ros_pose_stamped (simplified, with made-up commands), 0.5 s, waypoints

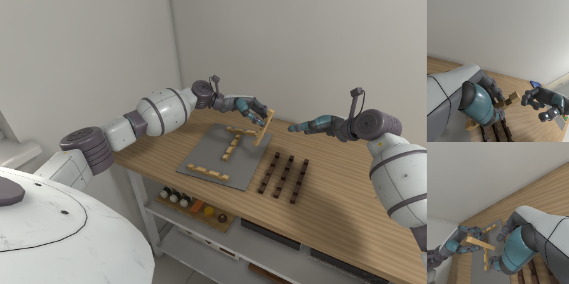R 912 -85 192, -12 95 -30, 87 -5 -49, 23, tips 21 28 153, 22 88 155, 9 54 92. L 956 37 166, -38 -86 -35, -93 33 17, 11, tips 21 -42 153, 34 -73 155, 9 -74 154. Base. Camera 129 -189 710, 71 37 -60, 43 -90 -6
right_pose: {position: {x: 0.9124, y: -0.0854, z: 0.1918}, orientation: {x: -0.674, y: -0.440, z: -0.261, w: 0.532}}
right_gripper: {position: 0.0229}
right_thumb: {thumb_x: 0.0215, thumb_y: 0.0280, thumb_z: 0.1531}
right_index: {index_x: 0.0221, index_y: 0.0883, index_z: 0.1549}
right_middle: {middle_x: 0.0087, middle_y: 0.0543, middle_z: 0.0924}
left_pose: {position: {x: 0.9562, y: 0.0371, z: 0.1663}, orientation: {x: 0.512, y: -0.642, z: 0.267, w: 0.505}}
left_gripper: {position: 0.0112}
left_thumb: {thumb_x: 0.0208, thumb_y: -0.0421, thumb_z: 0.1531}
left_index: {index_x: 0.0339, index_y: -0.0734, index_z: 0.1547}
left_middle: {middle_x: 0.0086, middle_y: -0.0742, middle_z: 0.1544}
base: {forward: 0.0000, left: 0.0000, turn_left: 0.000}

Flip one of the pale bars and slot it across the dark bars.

right_pose: {position: {x: 0.9663, y: -0.0516, z: 0.1638}, orientation: {x: -0.630, y: -0.360, z: -0.309, w: 0.614}}
right_thumb: {thumb_x: 0.0216, thumb_y: 0.0278, thumb_z: 0.1531}
right_index: {index_x: 0.0224, index_y: 0.0880, index_z: 0.1541}
right_middle: {middle_x: 0.0086, middle_y: 0.0551, middle_z: 0.0932}
left_pose: {position: {x: 0.9936, y: 0.0285, z: 0.1949}, orientation: {x: 0.614, y: -0.400, z: 0.321, w: 0.600}}
left_gripper: {position: 0.0000}
left_thumb: {thumb_x: 0.0221, thumb_y: -0.0544, thumb_z: 0.1495}
left_index: {index_x: 0.0328, index_y: -0.0668, index_z: 0.1527}
left_middle: {middle_x: 0.0086, middle_y: -0.0687, middle_z: 0.1522}
